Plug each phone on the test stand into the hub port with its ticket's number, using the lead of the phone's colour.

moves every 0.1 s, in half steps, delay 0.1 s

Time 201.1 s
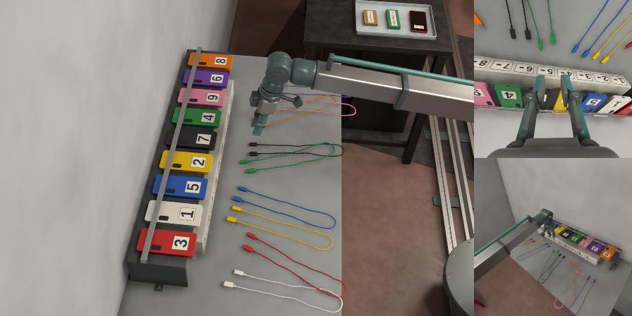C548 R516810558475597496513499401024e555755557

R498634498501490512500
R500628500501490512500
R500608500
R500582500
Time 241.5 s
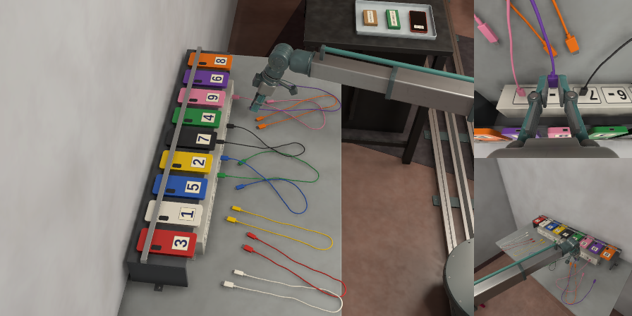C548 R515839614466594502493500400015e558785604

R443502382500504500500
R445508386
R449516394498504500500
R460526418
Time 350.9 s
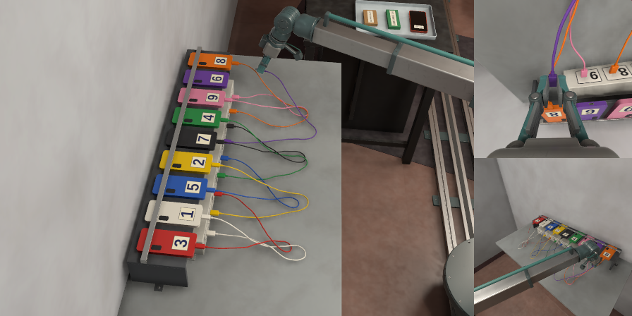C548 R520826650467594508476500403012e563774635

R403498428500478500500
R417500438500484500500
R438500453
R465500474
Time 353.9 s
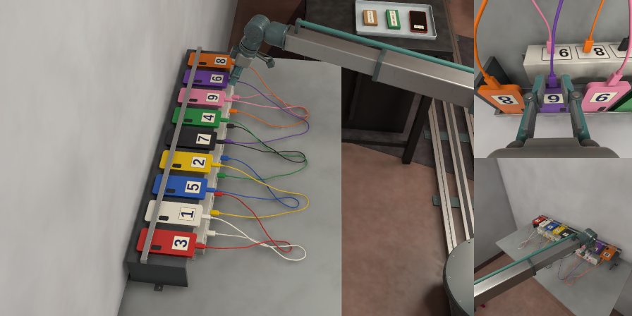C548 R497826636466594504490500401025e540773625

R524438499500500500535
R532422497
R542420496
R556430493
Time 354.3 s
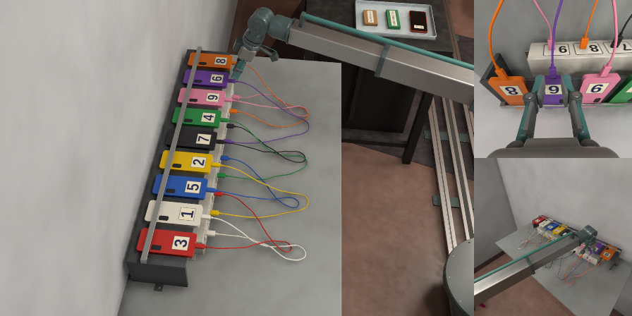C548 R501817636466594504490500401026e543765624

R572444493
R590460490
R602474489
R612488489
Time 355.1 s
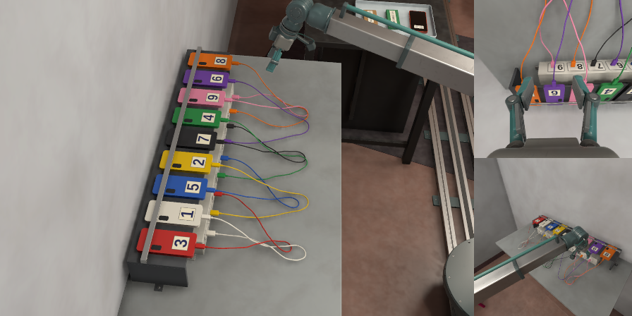C548 R531804633466594504490500401060e573754620

hold
hold
R500500500
hold
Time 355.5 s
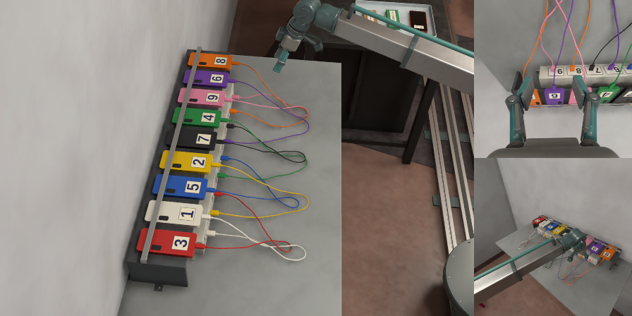C548 R535804632466594504490500401060e577754620

hold
hold
hold
hold
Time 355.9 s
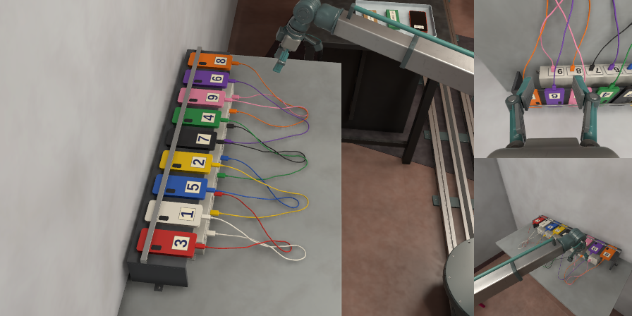C548 R535804632466594504490500401060e577754620

hold
hold
hold
hold
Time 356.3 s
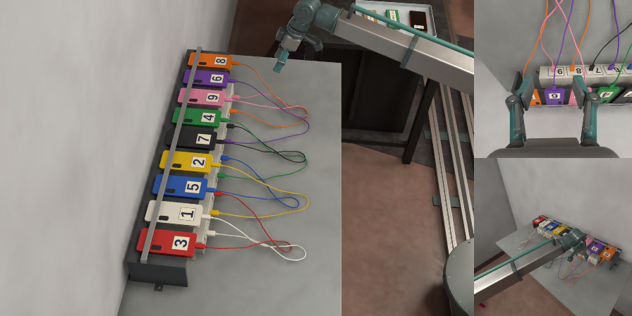C548 R535804632466594504490500401060e577754620

done
